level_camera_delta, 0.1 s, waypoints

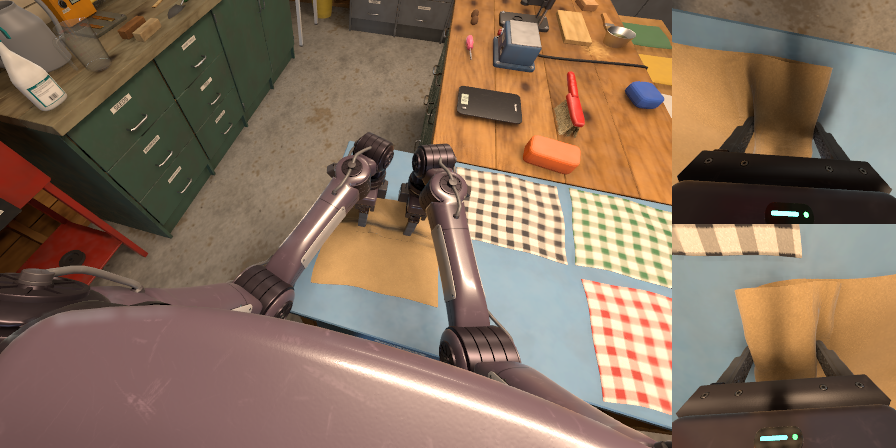R 196 619 395, -1 100 0, -21 0 -98, 86. L 79 620 421, 0 100 0, 21 0 98, 81. Base. Camera 1518, 0 86 52, 100 0 0

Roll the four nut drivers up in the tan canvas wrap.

R500500504500501499497 L500500500500500500497
